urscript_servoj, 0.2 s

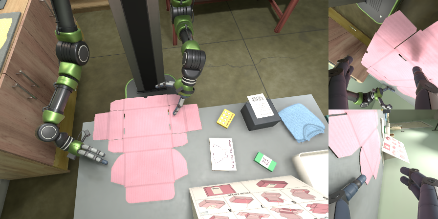R joints 20 18 64 43 -75 -92, 646 -202 68, 48 86 -13, 1 15 99, 75, tips 0 -47 146, 12 45 147, -12 45 147. L joints -1 -16 119 14 -73 -136, 402 99 69, -7 -64 -77, 83 39 -40, 126, tips 0 76 146, 12 -74 147, -12 -74 147. Torso joints 659. Base. Camera 843 67 819, -46 1 -89, 12 99 -5
servoj([0.3439, 0.3133, 1.1117, 0.7489, -1.3069, -1.5987]) # right
rq_move(103) # right
set_thumb([0.000, -0.047, 0.146]) # right
set_index([0.012, 0.045, 0.147]) # right
set_middle([-0.012, 0.045, 0.147]) # right
servoj([-0.0206, -0.2755, 2.0708, 0.2443, -1.2772, -2.3818]) # left
rq_move(0) # left
set_thumb([0.000, 0.076, 0.146]) # left
set_index([0.012, -0.074, 0.147]) # left
set_middle([-0.012, -0.074, 0.147]) # left
set_torso([0.659])
set_base([0.000, 0.000, 0.0000])

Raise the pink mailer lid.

servoj([0.3430, 0.3134, 1.1106, 0.7473, -1.3055, -1.5956]) # right
rq_move(102) # right
set_index([0.012, 0.046, 0.147]) # right
set_middle([-0.012, 0.046, 0.147]) # right
servoj([-0.1681, -0.4382, 2.1817, 0.1757, -1.1990, -2.2426]) # left
set_thumb([0.000, 0.075, 0.146]) # left
set_base([0.000, 0.000, -0.0001])
